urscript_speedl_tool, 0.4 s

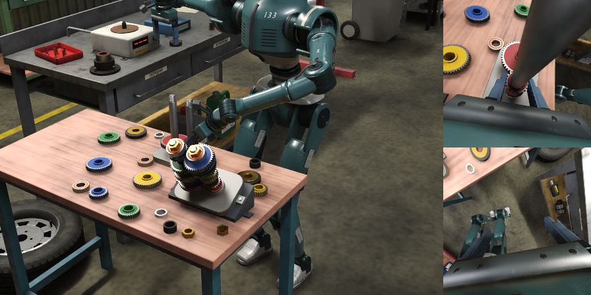R -234 684 2240, 1 100 1, -68 0 73, 110. L -122 898 1770, -61 69 39, 53 0 85, 41. Base. Camera 985, -1 46 89, 100 2 0

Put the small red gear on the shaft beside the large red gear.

speedl(in_tool([0.000, 0.000, 0.000, 0.00, 0.00, 0.00]), a=5) # right
rq_move(0) # right
speedl(in_tool([-0.036, 0.000, 0.034, 0.00, 0.00, 0.00]), a=5) # left
rq_move(182) # left
set_base([0.000, 0.000, 0.000])
